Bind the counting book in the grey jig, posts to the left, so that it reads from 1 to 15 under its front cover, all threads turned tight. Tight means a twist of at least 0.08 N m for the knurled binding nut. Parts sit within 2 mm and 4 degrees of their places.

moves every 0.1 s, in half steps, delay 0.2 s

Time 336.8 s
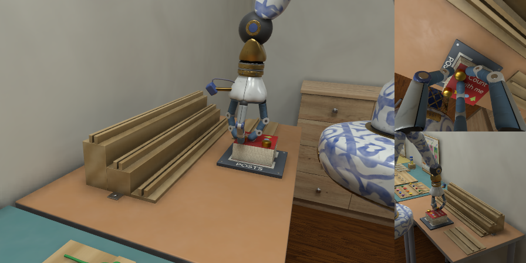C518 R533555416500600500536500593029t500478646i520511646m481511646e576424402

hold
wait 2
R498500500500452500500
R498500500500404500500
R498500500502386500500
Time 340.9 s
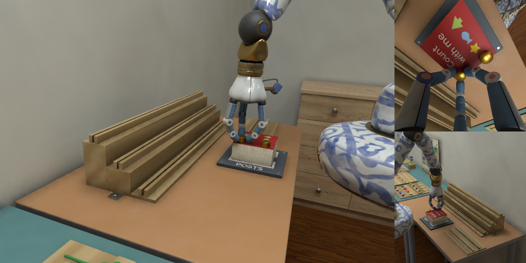C518 R532555415500600500486500401020t500482646i515508646m484509646e582428426

R500500500500612500500
R500500500500612500500
R500498500498614500500
R500498500498614500500
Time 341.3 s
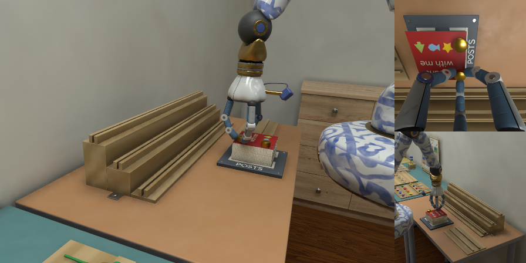C518 R532555416500600500411500455019t500482646i515508646m484509646e580426416

R500500500498614500500
R500500500498614500500
R502498500500612500500
R502498500500612500500
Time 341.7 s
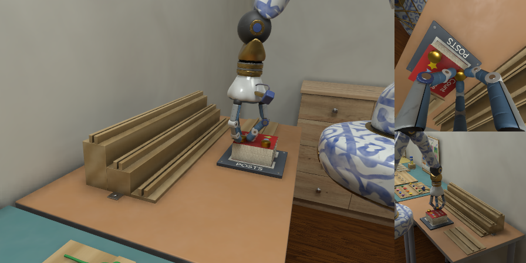C518 R532555416500600500404500529019t500482646i515509646m484509646e578425412

R502500500498614500500e497498482
R500500502498616500500
R500498502500614500500
R500498500500612500500
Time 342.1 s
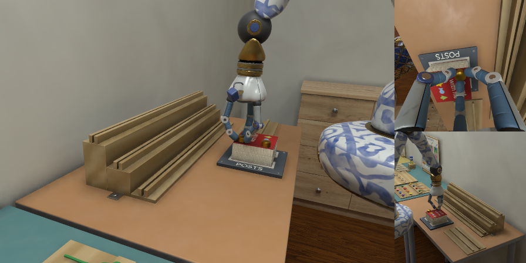C518 R532555416500600500459500591019t500483646i515509646m484509646e577425407

R500500500500614500500
R500500500498614500500
R502498498498614500500
R502498500500614498500
